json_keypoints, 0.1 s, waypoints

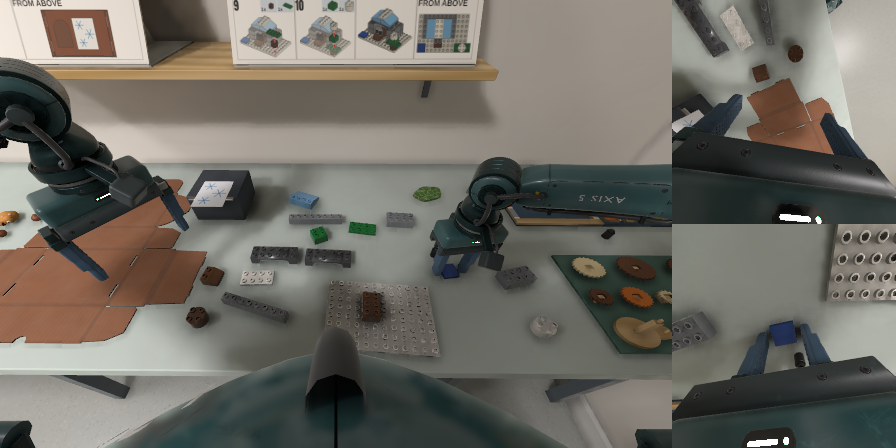R 414 -232 16, -1 0 -100, -12 99 0, 45. L 360 291 152, 0 0 -100, -78 62 0, 110. Base. Head 0 46. Camera 110 0 454, 70 0 -72, 0 -100 0
{"right": {"points": [415.3, -232.3, 135.7, 418.0, -264.4, 15.6, 410.1, -199.6, 15.8]}, "left": {"points": [360.3, 290.9, 272.3, 309.4, 331.2, 152.3, 411.1, 250.1, 152.4]}, "base": [0.0, 0.0, 0.000], "head": [0.000, 0.799]}

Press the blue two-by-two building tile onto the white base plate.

{"right": {"points": [415.1, -232.3, 136.1, 415.1, -241.9, 16.1, 412.6, -222.0, 16.2]}, "left": {"points": [360.3, 291.3, 272.4, 309.5, 331.3, 152.2, 411.0, 250.1, 152.6]}, "base": [0.6, -0.2, 0.001], "head": [-0.013, 0.799]}
